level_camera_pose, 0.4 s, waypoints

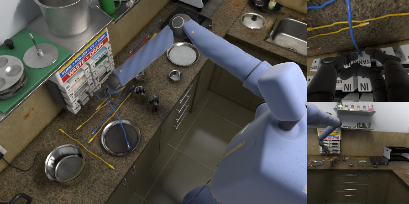R -339 1358 968, -49 73 47, -76 -10 -64, 0, tips 0 -10 169, 15 29 178, -15 -25 119. Base. Camera 1502, 0 83 55, 100 0 0
R415839492451573547424490436000t500500500i500500500m500500500 B500500500

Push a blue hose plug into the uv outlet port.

R440816472456581540436503424000
